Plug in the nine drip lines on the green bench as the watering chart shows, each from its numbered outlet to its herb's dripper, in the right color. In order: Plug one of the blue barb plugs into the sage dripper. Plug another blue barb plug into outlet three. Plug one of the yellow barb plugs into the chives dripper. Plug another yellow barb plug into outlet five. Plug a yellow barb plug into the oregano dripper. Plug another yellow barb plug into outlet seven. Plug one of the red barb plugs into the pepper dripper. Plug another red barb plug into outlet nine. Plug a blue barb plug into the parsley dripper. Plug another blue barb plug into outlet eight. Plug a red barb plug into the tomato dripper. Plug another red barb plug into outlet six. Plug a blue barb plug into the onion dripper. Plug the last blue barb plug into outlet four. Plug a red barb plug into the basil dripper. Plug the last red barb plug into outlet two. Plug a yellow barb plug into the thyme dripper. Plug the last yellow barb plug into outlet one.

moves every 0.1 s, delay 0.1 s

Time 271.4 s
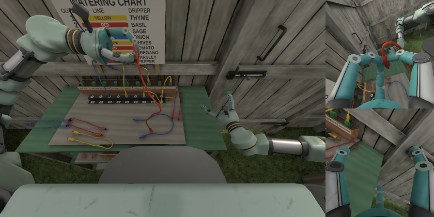C553 R580617349492522597600500509142t500421647i569540647m431540647e642572267 L488539336599515496499484401008t500526631i505502631m496500632e380560299 E500553

Rt500524505i479488505m521488505
Rt500516502i479488503m521488503 Li481506483m518508483
Rt500510500i479488500m521488500
Rt500507499i479488499m521488499
Rt500507498i479488497m521488497
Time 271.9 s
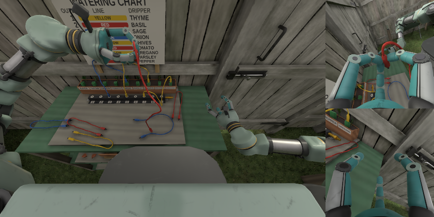C553 R580617349492522597600500509076t500449653i538522653m462522653e642572267 L488539336599515496499484401008t500526631i505502631m496500632e380560299 E500553

Rt500510497i482490497m519489496
Rt500511496i484491497m517490496
Rt500510495i485492496m516491495
Rt500506497i488493496m513493496
hold
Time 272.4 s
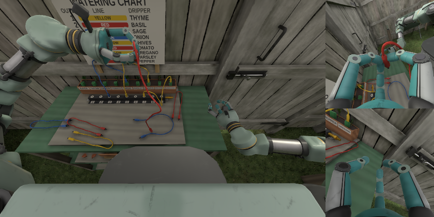C553 R580617349492522597600500509026t500464647i513508649m489507648e642572267 L488539336599515496499484401008t500526631i505502631m496500632e380560299 E500553

Rt500501500
hold
hold
hold
R498499499
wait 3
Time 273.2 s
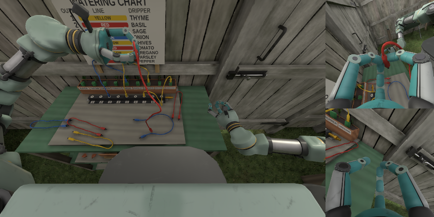C553 R580617349492522597600500509018t500466647i508504647m494504646e642572268 L488539336599515496499484401008t500526631i505502631m496500632e380560299 E500553

hold
R494497496502494504500
R488496493504487508500
R477495487505476511500
R466496481504467511500
R456498477502460507500
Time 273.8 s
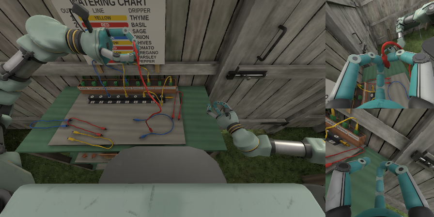C553 R575616347476517596597507523017t500466647i508504647m494504646e643571265 L488539336599515496499484401008t500526631i505502631m496500632e380560299 E500553

R449500474500456503500
R444501472499455496500
R440502470498454491500e496492517
R438503470499457485500e493492527
R438503472499461482500
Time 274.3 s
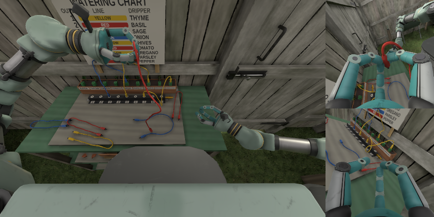C553 R553616337429516568570508571017t500466647i508504647m494504646e645568264 L488539336599515496499484401008t500526631i505502631m496500632e380560299 E500553

R445503476500469482500
R452501480501476485500
R461499483502483489500e486496533
R467499485502488492500e485487537
R471499486502491493500
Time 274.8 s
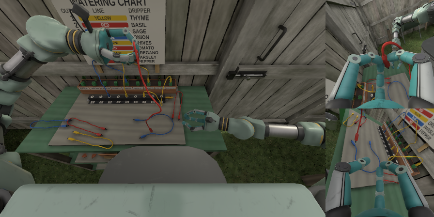C553 R534618328414532539541497591017t500466647i508504647m494504646e641567275 L488539336599515496499484401008t500526631i505502631m496500632e380560299 E500553

R467500486502492492500
R460501484502492492500
R450503481502493492500
R443505479501494492500
R441507479500496494500
